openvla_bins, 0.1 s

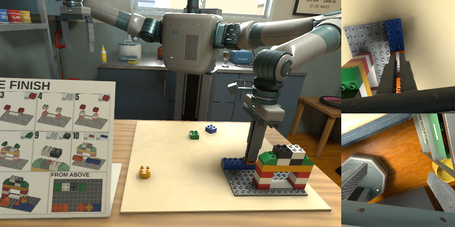R -408 -293 955, -5 92 39, -90 -21 39, 128. L 234 121 620, -5 92 39, -7 -39 92, 7. Base. Camera 399, 5 -92 -39

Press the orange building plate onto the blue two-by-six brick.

128 128 128 128 128 128 255 128 123 126 128 128 128 17 128 128 128
